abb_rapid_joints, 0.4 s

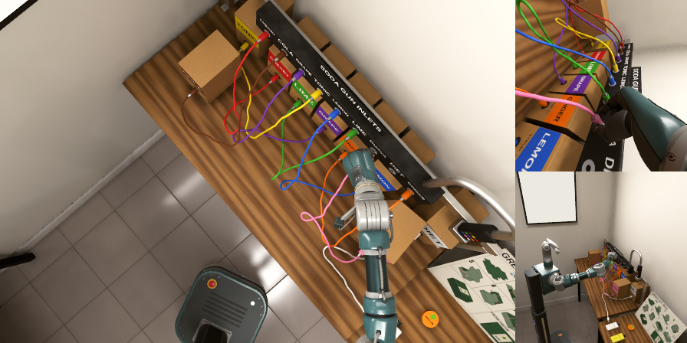R joints 104 26 -107 57 97 -36 -43, 812 -131 284, 57 -31 -76, 47 88 0, 4, tips 14 32 125, 16 58 126, 6 45 63, -10 43 56, -22 42 51. Torso joints 729. Base. Camera 569 88 1338, 8 3 -100, 43 -90 1
MoveAbsJ [104.2,26.4,-107.2,56.7,96.6,-36.1,-42.9], vmax, fine, tool0;
g_MoveTo 4.3;
Set_thumb [13.8,32.4,124.8];
Set_index [15.8,57.8,126.1];
Set_middle [6.2,45.5,63.0];
Set_ring [-10.2,43.0,55.7];
Set_little [-21.9,41.8,50.8];
Set_torso [728.8];
Set_base [0.0,0.0,0.0];

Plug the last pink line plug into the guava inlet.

MoveAbsJ [101.8,24.3,-104.3,50.3,99.7,-37.4,-49.2], vmax, fine, tool0;
g_MoveTo 0.0;
Set_thumb [20.0,71.0,105.9];
Set_index [23.7,21.0,105.1];
Set_middle [6.1,45.5,62.9];
Set_ring [-10.4,43.2,55.3];
Set_little [-21.2,41.1,51.1];
